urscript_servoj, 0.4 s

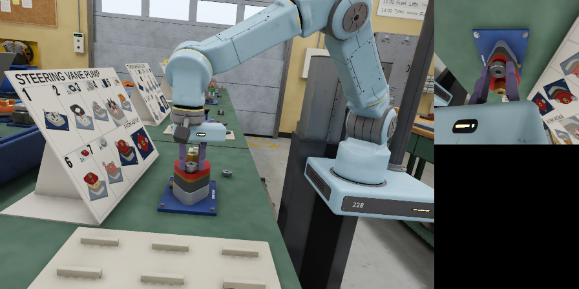R joints 45 46 -29 81 6 69 69, 341 -523 101, 1 1 -100, 21 -98 0, 27. Torso joints 527. Camera 906 -478 312, -96 3 -28, 0 100 9
servoj([0.7930, 0.8103, -0.4996, 1.4210, 0.1010, 1.1996, 1.2109])
rq_move(159)
set_torso([0.527])

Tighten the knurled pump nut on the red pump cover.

servoj([0.6602, 0.8786, -0.7737, 1.4499, 0.2955, 1.2823, 1.9358])
rq_move(255)
